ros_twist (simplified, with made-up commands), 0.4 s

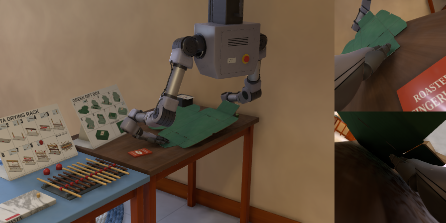R 400 -182 796, -2 57 -82, -2 82 57, 28, tips 56 104 74, 30 143 97, 5 151 105, -20 144 98, -44 122 86. L 279 273 767, 1 -19 -98, 1 98 -19, 31, tips 56 -104 74, 30 -144 96, 5 -155 99, -20 -145 97, -44 -121 87. Base. Camera -1818 1453 1707, 82 -50 -28, -52 -85 0

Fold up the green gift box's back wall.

right_twist: {linear: {x: 0.106, y: 0.010, z: -0.017}, angular: {x: -0.25, y: -0.01, z: 0.02}}
right_gripper: {position: 0.028}
right_thumb: {thumb_x: 0.000, thumb_y: 0.000, thumb_z: 0.000}
right_index: {index_x: 0.000, index_y: 0.000, index_z: 0.000}
right_middle: {middle_x: 0.000, middle_y: 0.003, middle_z: -0.001}
right_ring: {ring_x: 0.000, ring_y: 0.000, ring_z: 0.000}
right_little: {little_x: 0.000, little_y: 0.000, little_z: 0.000}
left_twist: {linear: {x: -0.001, y: 0.000, z: 0.000}, angular: {x: 0.00, y: 0.00, z: 0.00}}
left_gripper: {position: 0.016}
left_thumb: {thumb_x: 0.000, thumb_y: 0.000, thumb_z: 0.000}
left_index: {index_x: 0.000, index_y: 0.003, index_z: 0.001}
left_middle: {middle_x: 0.000, middle_y: 0.001, middle_z: 0.002}
left_ring: {ring_x: 0.000, ring_y: 0.002, ring_z: 0.001}
left_little: {little_x: 0.000, little_y: 0.000, little_z: 0.000}
cmd_vel: {linear: {x: 0.000, y: 0.000}, angular: {z: 0.000}}
